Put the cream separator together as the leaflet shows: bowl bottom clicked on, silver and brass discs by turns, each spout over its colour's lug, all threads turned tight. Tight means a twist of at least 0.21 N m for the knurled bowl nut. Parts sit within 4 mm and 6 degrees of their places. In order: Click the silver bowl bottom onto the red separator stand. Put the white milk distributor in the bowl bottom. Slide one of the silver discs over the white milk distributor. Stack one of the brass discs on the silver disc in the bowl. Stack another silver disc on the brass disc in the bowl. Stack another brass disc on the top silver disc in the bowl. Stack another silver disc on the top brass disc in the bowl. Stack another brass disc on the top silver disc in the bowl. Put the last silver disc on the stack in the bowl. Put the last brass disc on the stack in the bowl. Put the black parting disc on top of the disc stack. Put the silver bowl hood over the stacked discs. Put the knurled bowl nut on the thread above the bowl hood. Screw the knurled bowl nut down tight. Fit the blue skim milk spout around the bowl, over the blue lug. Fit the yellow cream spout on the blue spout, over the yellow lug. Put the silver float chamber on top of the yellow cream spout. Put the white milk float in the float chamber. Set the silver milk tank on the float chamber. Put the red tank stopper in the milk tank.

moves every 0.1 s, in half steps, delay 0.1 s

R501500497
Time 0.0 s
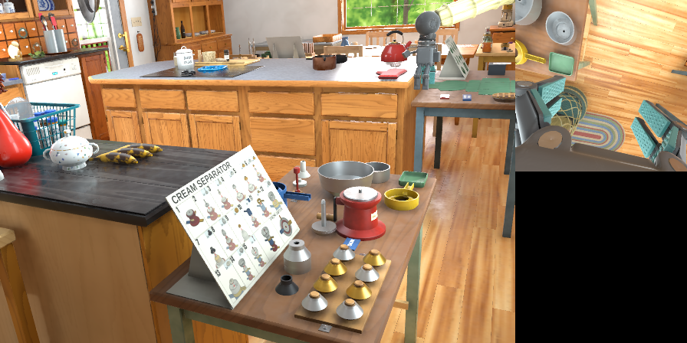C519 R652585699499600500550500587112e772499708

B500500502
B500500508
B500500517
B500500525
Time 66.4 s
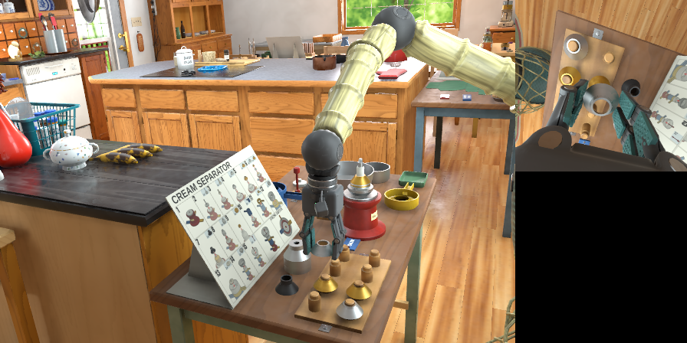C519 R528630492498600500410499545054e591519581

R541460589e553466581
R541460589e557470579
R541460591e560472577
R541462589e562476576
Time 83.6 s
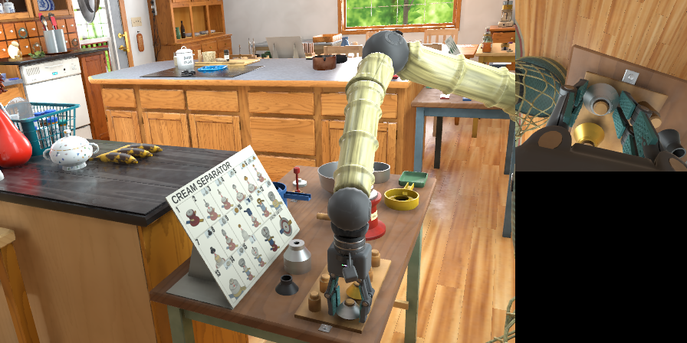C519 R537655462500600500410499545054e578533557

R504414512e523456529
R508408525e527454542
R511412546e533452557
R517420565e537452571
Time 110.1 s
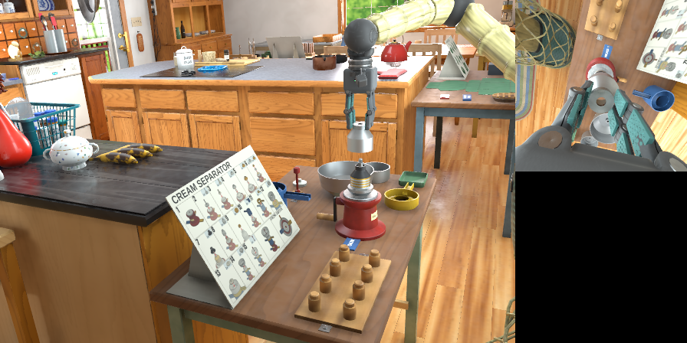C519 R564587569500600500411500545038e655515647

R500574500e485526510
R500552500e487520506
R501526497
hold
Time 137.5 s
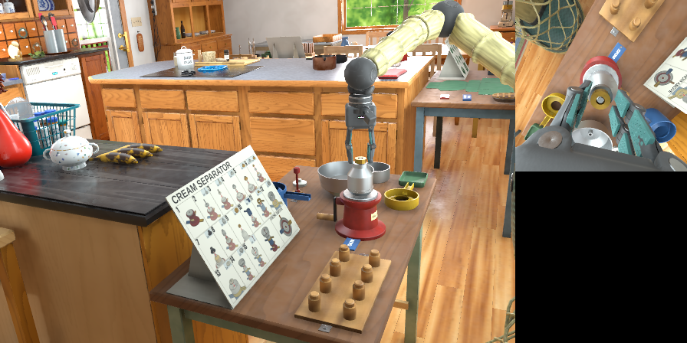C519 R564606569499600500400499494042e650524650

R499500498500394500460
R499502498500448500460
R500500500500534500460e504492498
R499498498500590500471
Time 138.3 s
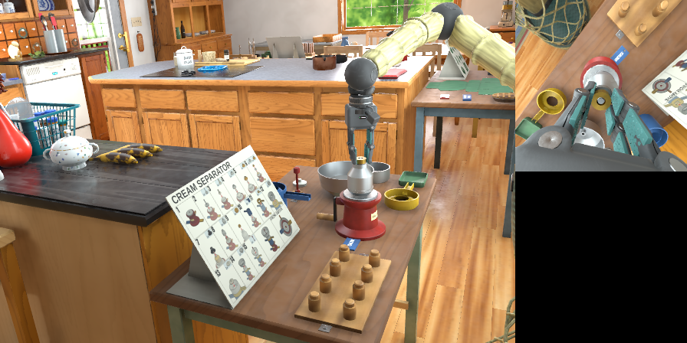C519 R564606569500600500402500522028e650520648

R500498500502608499500e504460476
R500498500502606499500
R500498500500606500500e506460475
R500498500500608500500
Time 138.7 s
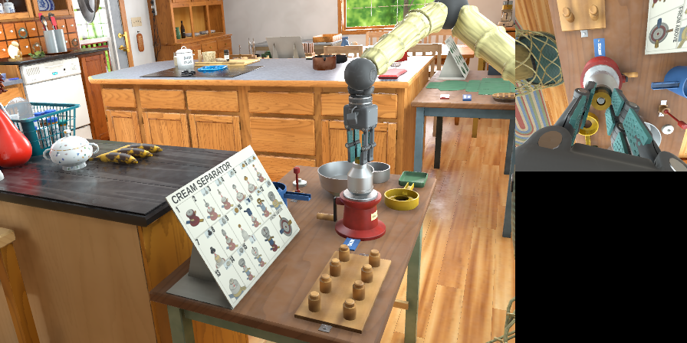C519 R564606569500600500447500585028e652511643

R500498500502606499500e505456469
R500498500502606499500
R500498500502606499500e506452463
R500498500502590499500
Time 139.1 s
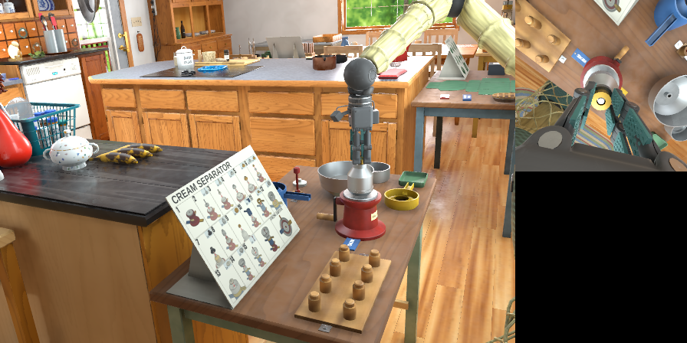C519 R564606569500600499524501597028e653502636

R500498500500560500514e502472477
R500498500501502502500
R500500500503438501500e494530523
R500502500502400499500
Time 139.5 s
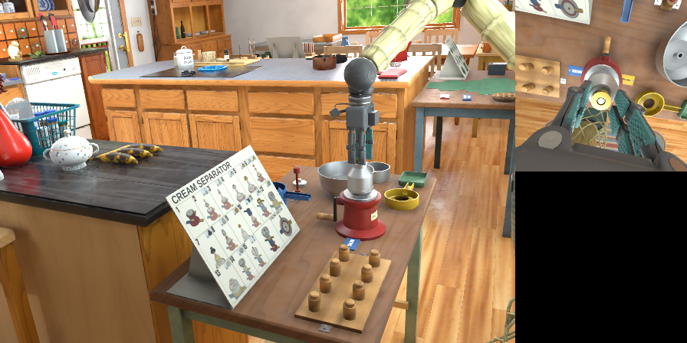C519 R564606569500600499546501589042e653501636

R500502500499388498500e492552538
R499500498500386500500e494552537
R499500498500388500500
R500500500500390500500e492546529
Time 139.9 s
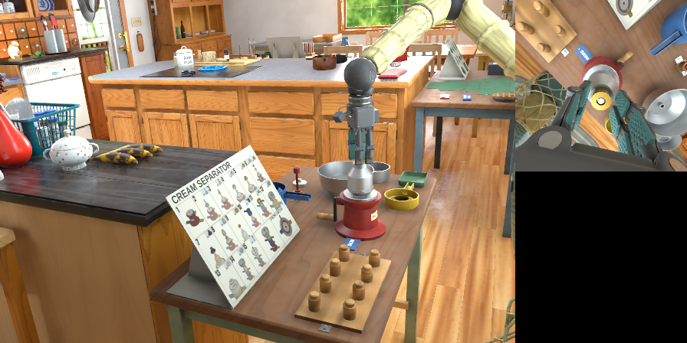C519 R564606569500600500466500594042e651511643

R500500500500392500500
R500500500500394500500e494542525
R501500497500394500500
R499500498500394500500e495540521
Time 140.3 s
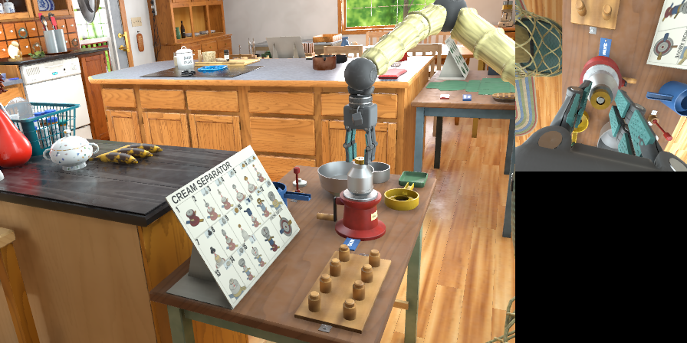C519 R564606569500600500409500541042e650520648

R500500500500394500500
R500502500500394500500e495538518
R500500500500392500500
R499500498500406500500e495532513
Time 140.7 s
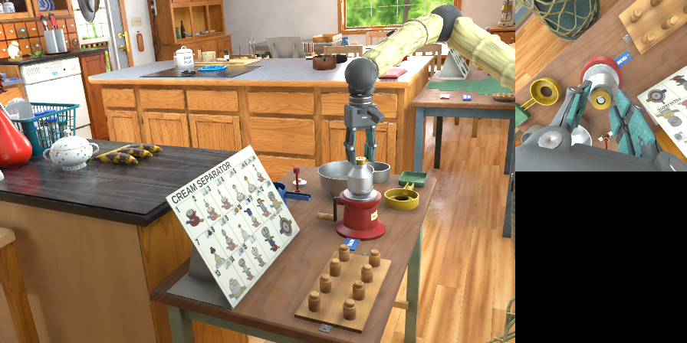C519 R564606569499600500407499463042e649528652

R499500498500446500500
hold
hold
R502498499500544500460e502488495
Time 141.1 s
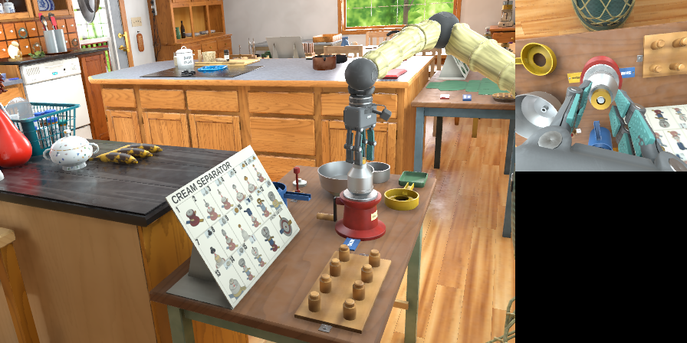C519 R564606569499600500425499434042e649530653

R500500500500586500460
R500500500500602500462e504466485
R500500500500602500500e504470485
R500498500500602500500
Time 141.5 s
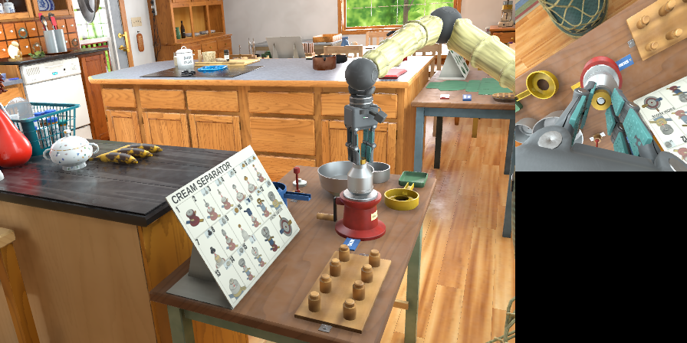C519 R564606569499600500401499488028e650524650

R500498500502602499500e504464480
R500498500502602499500
R500498500500604500500e505462478
R500498500500604500500e505462478
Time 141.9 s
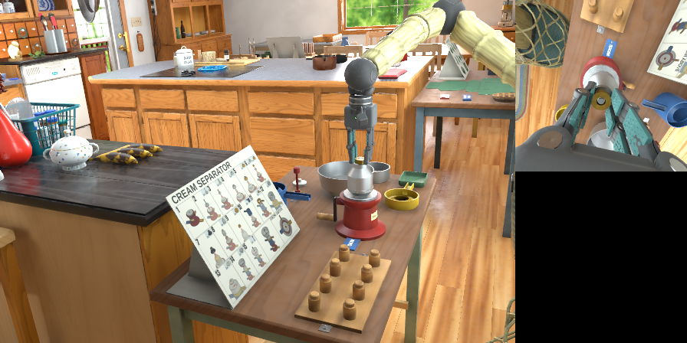C519 R564606569500600500420500560028e651516646

R500498500502602499500e504462476
R500498500502602499500
R500498500500602500500e506456471
R500498500500602500500e506456471
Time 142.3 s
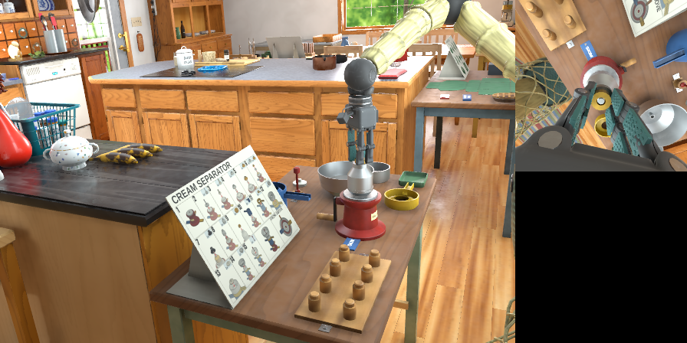C519 R564606569500600500484500599028e652507640

R500498500502602499500e505454464
R500498500502602499500
R500498500502600499500e505452460
R500498500502590499500
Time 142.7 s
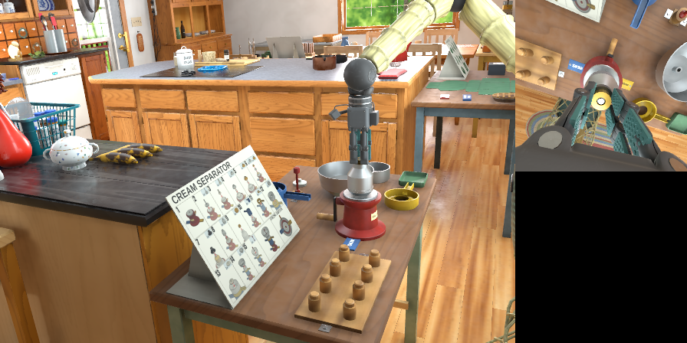C519 R564606569500600499556501583028e653498633

R500498500502574499500e502462463
R500498500502558499500
R500498500500542500500
R500498500501524502500
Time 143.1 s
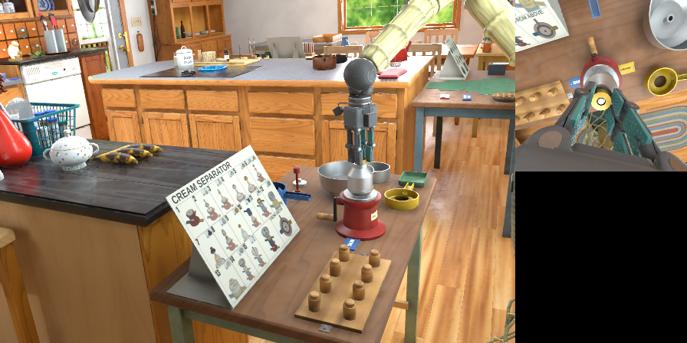C519 R564606569500600499589500545028e654491626

hold
R500498500500504500500
hold
R500498500500502500514
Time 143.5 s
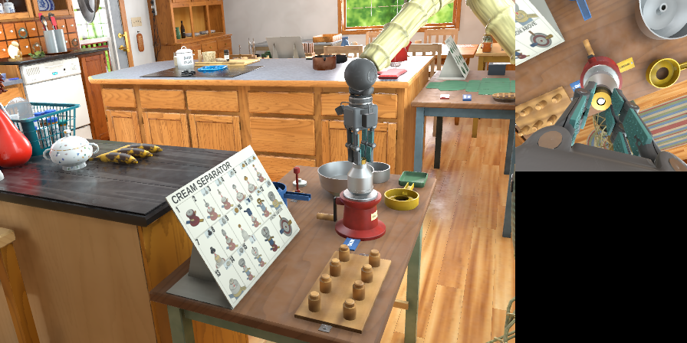C519 R564606569500600499592501539028e654490625

hold
hold
R499500498
R500496500
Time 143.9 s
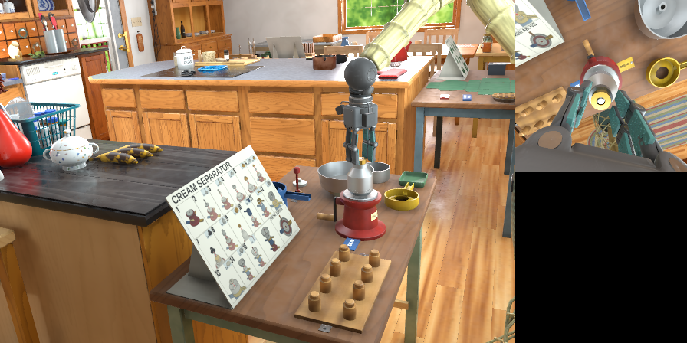C519 R564606569500600499592501539042e654490625

R496472506500498500500e511500508
R491452518500492500500e520502514
R475470548500484500500e514520529
R459506576500476500496e498544541
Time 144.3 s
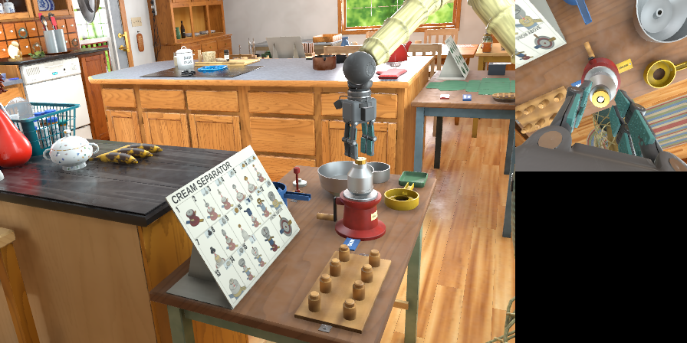C519 R563599572499600499591501542042e657491628

R448534588500470500500e483556546
R446546585500468500500e473558540
R440550572500468500500e461556530
R430552561501470502500e450556520
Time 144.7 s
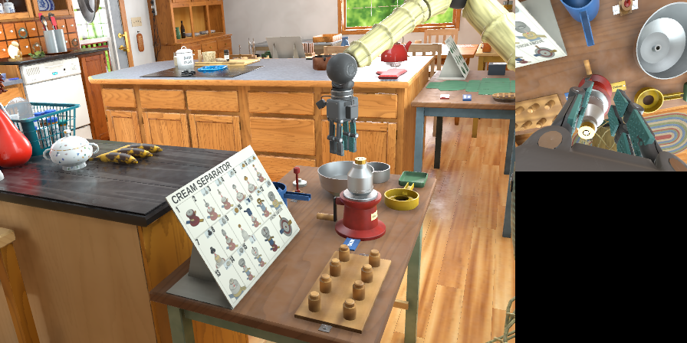C519 R552607590500600498579501561038e652504637

R417554548503470501500e436556509
R409554536501470502500e427558500
R406554522501468502500e422558491
R409556514501468502500e420558486
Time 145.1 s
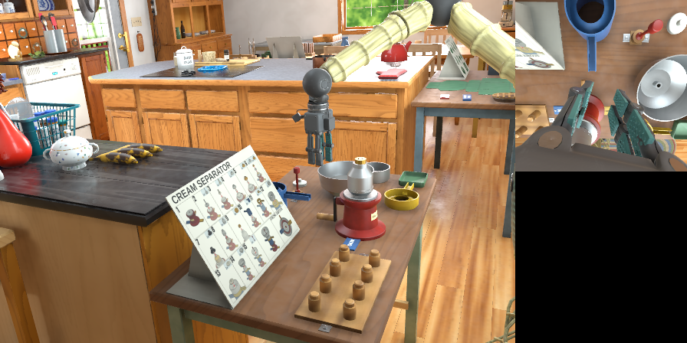C519 R534618600501600498564501577038e637516638

R419564508501472502500e427560487
R434566506501476502500e439558490
R459560502502482504500
R482548500
